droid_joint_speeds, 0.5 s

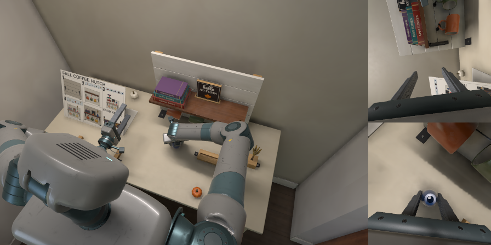R joints 71 2 -121 77 56 -47 67, 603 82 24, 27 15 -95, 50 -87 0, 51. L joints 36 61 -95 120 -61 -76 28, 568 330 249, 100 0 0, 0 0 -100, 80. Torso joints 844. Base. Camera 13 -217 1200, 52 22 -83, 36 -93 -2

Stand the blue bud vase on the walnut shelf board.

[0.13, 0.05, 0.01, 0.20, 0.03, -0.08, 0.07, 0.68, 0.00, 0.00, 0.00, 0.00, 0.00, 0.00, 0.00, 0.37, 0.001, 0.000, 0.000, 0.000]
